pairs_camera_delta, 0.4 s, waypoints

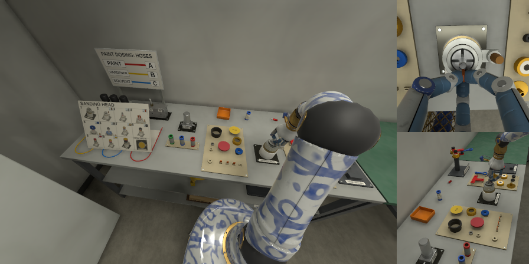R 416 52 701, 5 52 85, 77 52 -36, 0, tips 0 -7 146, 8 5 146, -6 3 146. Base. Head 9 47. Camera 1563, 0 -68 -73

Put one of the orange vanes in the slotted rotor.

position x=-1 y=+4 z=+3 rotation rx=-0.3 ry=+0.0 rz=+0.0 thumb thumb_x=+0 thumb_y=+8 thumb_z=-4 index index_x=-7 index_y=-7 index_z=-5 middle middle_x=+3 middle_y=-2 middle_z=-2 | base forward=+0 left=+0 turn_left=+0.0 | head pan=-0.1 tilt=-0.1
